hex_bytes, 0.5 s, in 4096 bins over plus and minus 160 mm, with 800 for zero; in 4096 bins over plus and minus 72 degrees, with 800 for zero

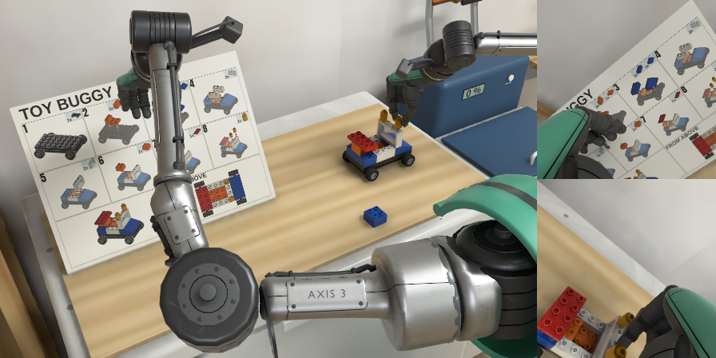R 250 626 1009, 0 100 0, -49 0 87, 4, tips 15 33 124, 16 58 125, 6 45 63, -10 42 56, -22 42 51. L -173 475 757, 0 100 0, 47 0 -88, 96, tips 15 12 123, 21 -106 124, 4 -106 125, -13 -107 122, -28 -104 102. Base. Camera 759, -2 61 79, 100 3 0

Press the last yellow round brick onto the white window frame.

7E280E81A7FF81E7FFFFF800800800800800800800800800800800800800800800800800800800800800000800800800800800800800800800800800800800800800800800800
